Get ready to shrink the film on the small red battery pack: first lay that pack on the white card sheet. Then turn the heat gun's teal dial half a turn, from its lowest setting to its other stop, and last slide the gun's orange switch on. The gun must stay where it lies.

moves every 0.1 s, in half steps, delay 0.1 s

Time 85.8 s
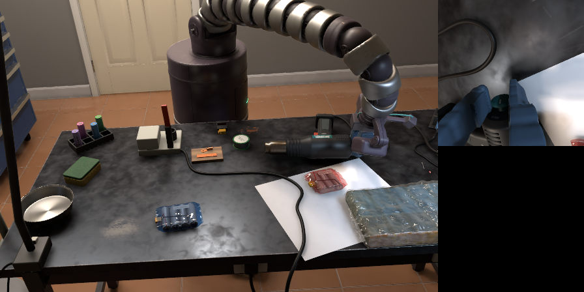C534 R590682504502590543496543410029e553590511

R502494499480500500500
R500494500477500502500
R499494498475500503500
R499494498475500503500
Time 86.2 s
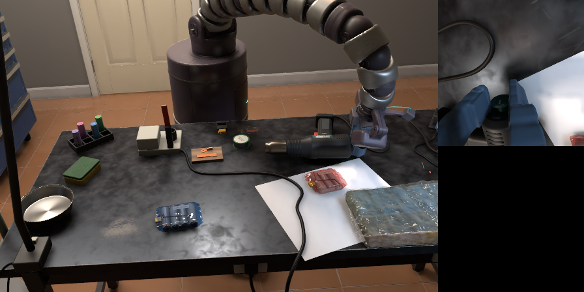C534 R590682504502595531496531405029e554578517

R500492500477500502500
R499492498477500502500
R500492500475498503500
R500492500475498503500
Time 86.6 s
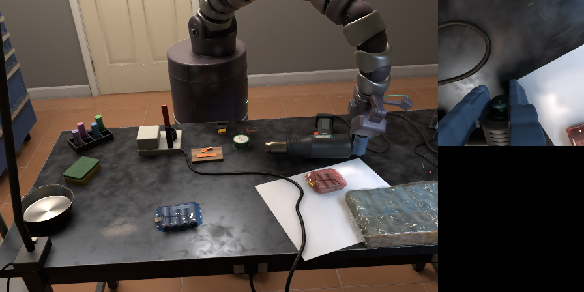C534 R591682504502599513496513401029e557568528

R500492500477500502500
R500492500477500502500
R500492500477500502500
R500492500475500503500
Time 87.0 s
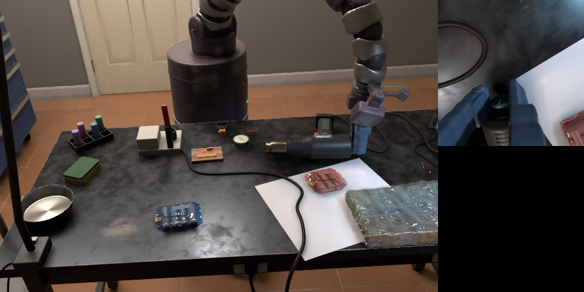C534 R591681503501600494496494400029e560562539

R500490500474500501500
R498490501477498502500
R498490501478500504500
R500492500475500503500
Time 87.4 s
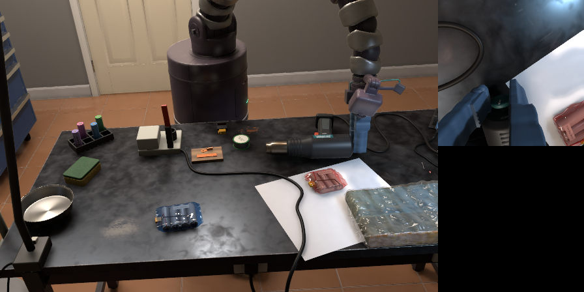C534 R591680503501597475497475403029e564560553

R500490500475500503500
R501490502477500502500
R499492503477500502500
R500492500475498503500
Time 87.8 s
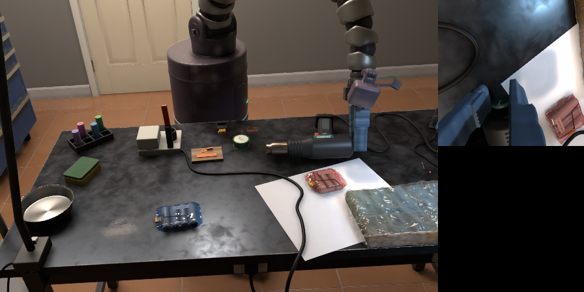C534 R592679503500591458497458409029e569563568

R500490500477500502500
R500490500479500503500
R501492502487500502500
R501494502494498501500
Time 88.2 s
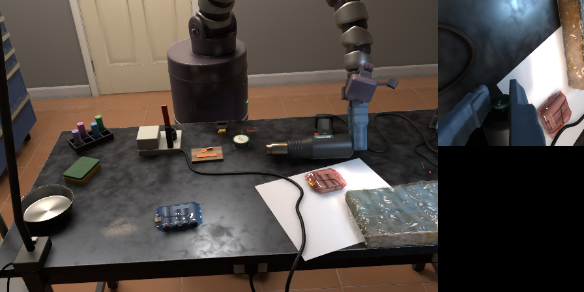C534 R592678503499582443498443418029e571571583

hold
hold
R500496500501500502511
hold
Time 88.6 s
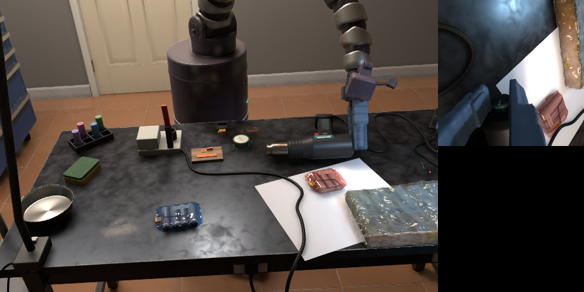C534 R592678503499581441498441419029e571573585

R498496501
hold
R498496501502500499500
R499498498513500498500
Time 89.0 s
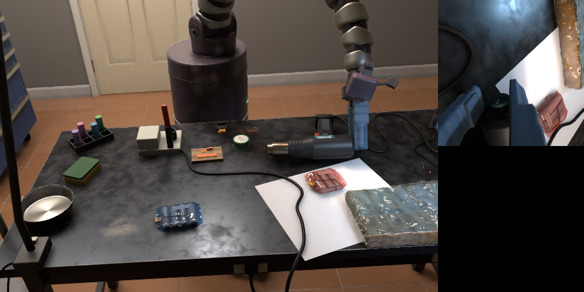C534 R592678503498581441498441419040e572572584

R498498496524500500500
R498502496532500498500
R498504501537498498500
R497508504538498500500
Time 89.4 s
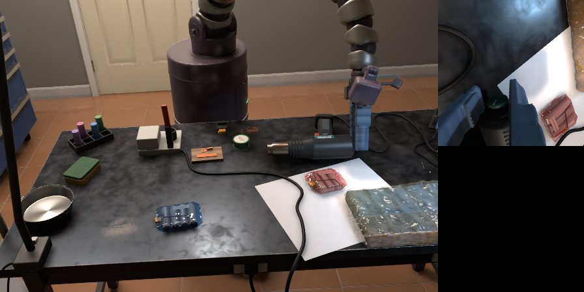C534 R592678502499590457498457410040e570565571

R497508504538500500500
R500504504537500498500
R498504505537500498500
R500504504539500497500
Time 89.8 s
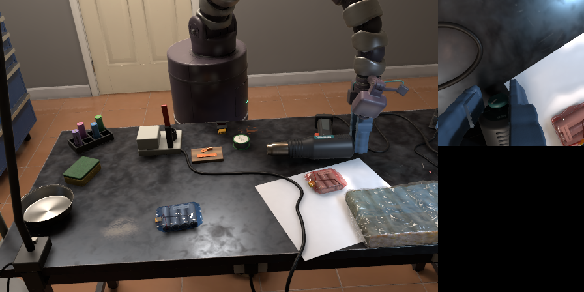C534 R592680502499599484499484401040e564561548

R500504504539500497500
R501504506537500498500
R501504506537500498500
R501504506537500498500
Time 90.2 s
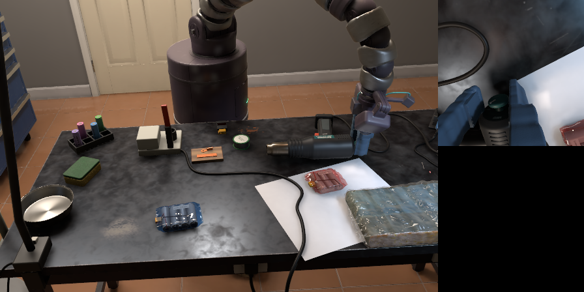C534 R592681503500599513499513401040e559568529

R502500508535500499500
R502500513530500499500
R501500517526500499500
R500496513515500499500
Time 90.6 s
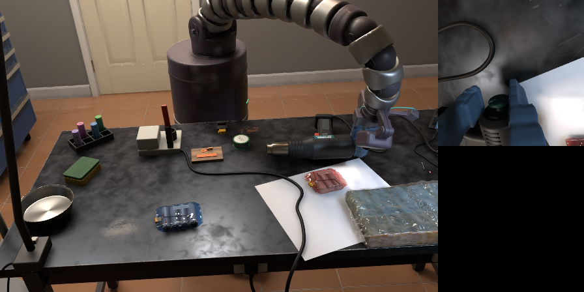C534 R591682504500593536499536407040e556582516

hold
hold
R504498503500500500486
hold
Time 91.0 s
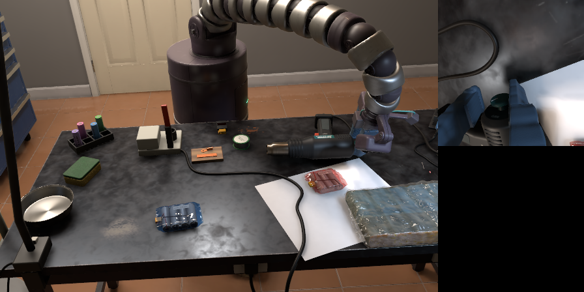C534 R591682505500592540500540408040e555587513

hold
hold
hold
R500496500491500500500
R499496498483500501500
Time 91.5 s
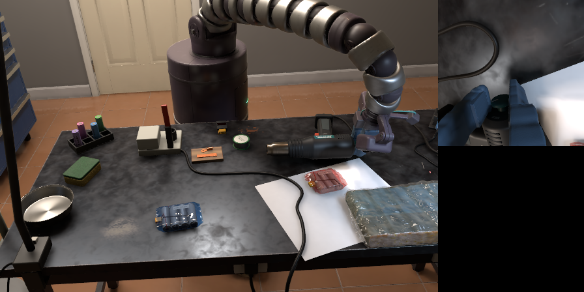C534 R591682505500592540500540408029e556588513

R498494501477500502500
R498494501475500503500
R496492500475502503500
R496492500475502503500
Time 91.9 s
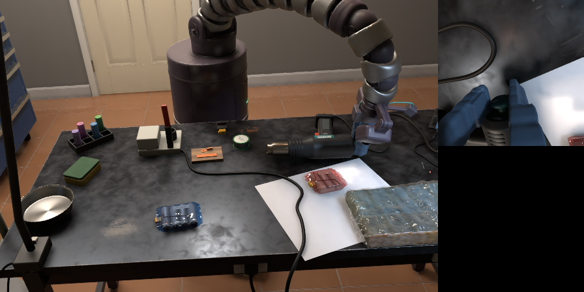C534 R592682504500597525499525403029e557575521

R496492500475502503500
R498492501477500502500
R498490501475500503500
R498490501475502503500
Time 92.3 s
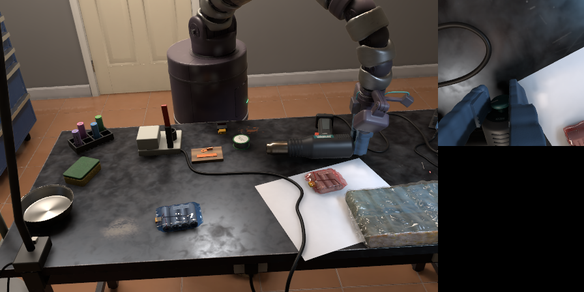C534 R592681504500600506499506400029e559566532

R498490501475502503500
R498492501477502502500
R498492501477502502500
R498490501474502501500
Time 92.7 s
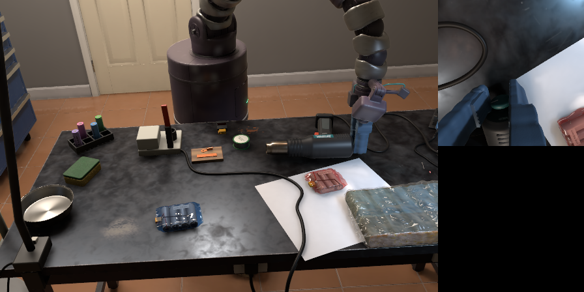C534 R592681503499599487498487401029e563561544

R498490501474502501500
R498490501475502503500
R498492501475502503500
R498490501475502503500
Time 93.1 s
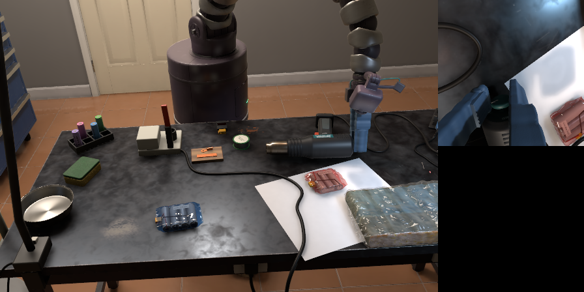C534 R592680503499595468497468405029e567561559

R498490501476502500500
R498492501476500500500
R498492501479500501500e511542570
R501492502481502502500e505538562
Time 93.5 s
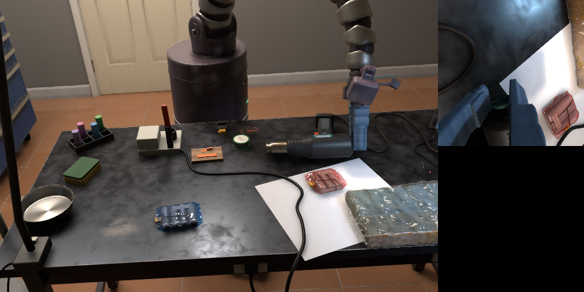C534 R592679503498587451496451413029e571566574

R501494502487500502500e504528536
hold
hold
hold
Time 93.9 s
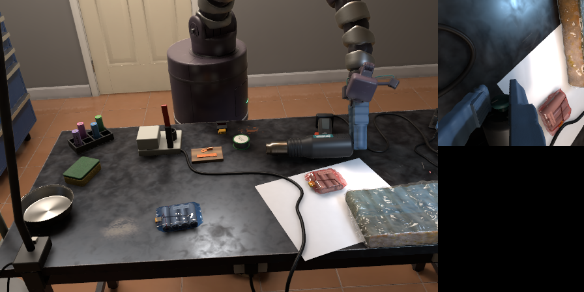C534 R592678503497583444497444417029e571571582

hold
hold
R498496501497500499510
R498496501497500499509
hold
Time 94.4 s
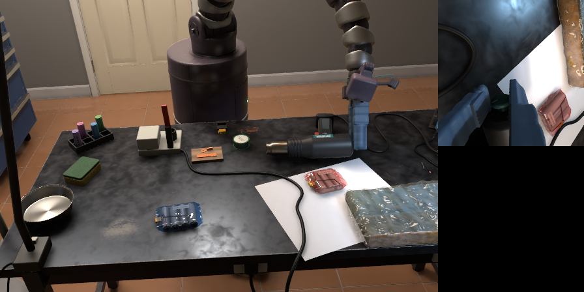C534 R592678503498583444496443418033e571571583

R498496501500500500500
hold
R500494500
R501486502
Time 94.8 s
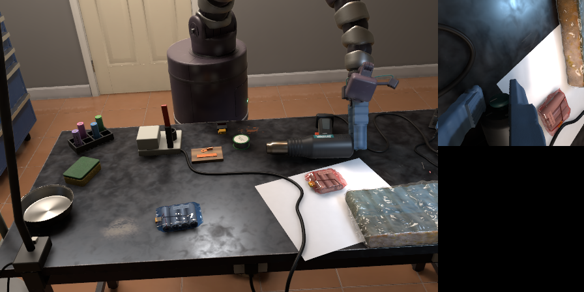C534 R592678503498582443496443418038e571571583

R502474508
R503462512504500500500
R504452509515500499500
R493446499524502500540
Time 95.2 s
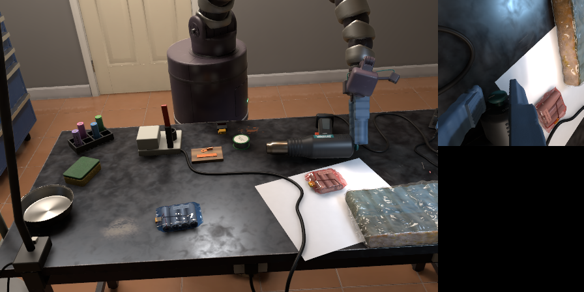C534 R592673504498583444496444417038e571567584

R471444490529506500540
R442452485524510500540
R414474488511514499540
R399488493498516501540
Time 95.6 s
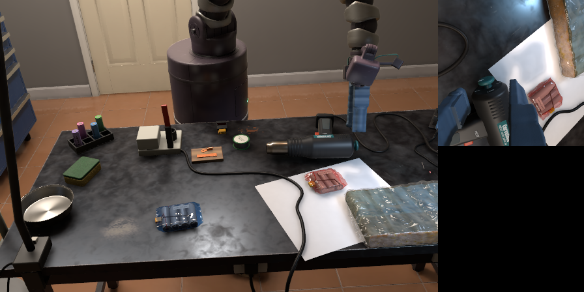C534 R586662502497592460493460408071e563550569

R396490496495516503525
R399494497495516503500
R411498498495514503500
R429504500497510504500
